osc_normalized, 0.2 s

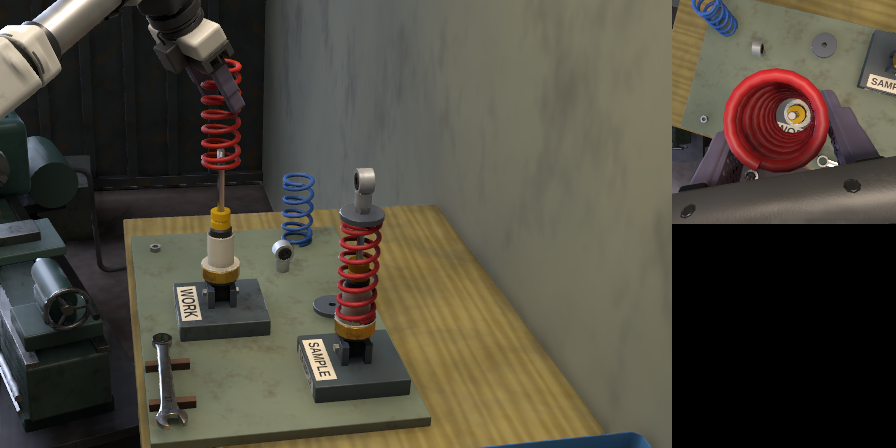R 676 22 362, 40 29 -87, 58 -81 0, 55. Base. Camera 709 -1298 798, 9 90 -43, 100 -8 5

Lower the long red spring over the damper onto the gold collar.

[0.000, 0.005, -0.239, 0.000, 0.000, 0.000, 0.17, 0.000, 0.000, 0.000]
